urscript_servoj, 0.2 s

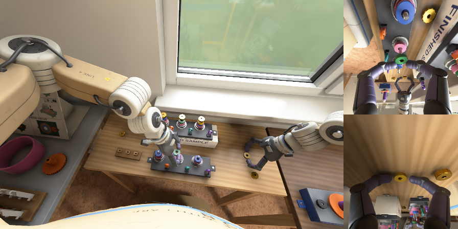R joints 83 55 -116 99 -40 6 -43, 359 -282 1, 4 41 -91, -100 10 0, 35, tips 0 -26 130, 0 25 131. L joints 91 13 -108 114 -50 -15 12, 304 4 82, 5 -41 -91, 99 12 1, 17, tips 0 18 131, 0 -15 130. Torso joints 462. Base. Camera 99 7 584, 61 8 -79, 12 -99 0
servoj([1.4460, 0.9672, -2.0256, 1.7355, -0.6957, 0.1052, -0.7488]) # right
rq_move(184) # right
set_thumb([0.000, -0.026, 0.130]) # right
set_index([0.000, 0.025, 0.131]) # right
servoj([1.5795, 0.2230, -1.8791, 1.9909, -0.8762, -0.2644, 0.2140]) # left
rq_move(220) # left
set_thumb([0.000, 0.018, 0.131]) # left
set_index([0.000, -0.015, 0.130]) # left
set_torso([0.462])
set_base([0.000, 0.000, 0.0000])

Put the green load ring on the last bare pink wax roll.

set_index([0.000, 0.026, 0.131]) # right
servoj([1.5816, 0.1978, -1.8882, 2.0041, -0.8910, -0.3115, 0.2376]) # left
rq_move(249) # left
set_thumb([0.000, -0.002, 0.116]) # left
set_index([0.000, 0.011, 0.112]) # left
